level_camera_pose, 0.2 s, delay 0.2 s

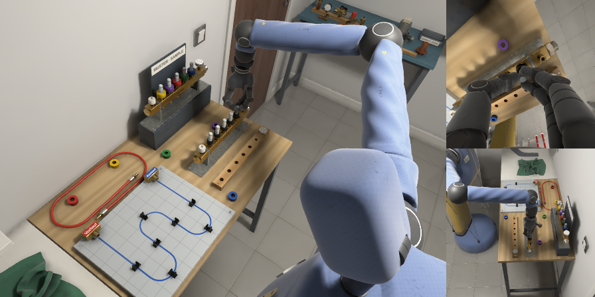R 147 950 1089, 1 100 0, 94 0 34, 1, tips 0 -13 176, 15 9 177, -15 11 178. Camera 1118, 7 75 66, 100 -9 0
R537738522501600500594500534001t500500500i500500500m500500500

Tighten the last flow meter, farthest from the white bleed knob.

R537737523500600500590500456000t500510495i500492496m500490496
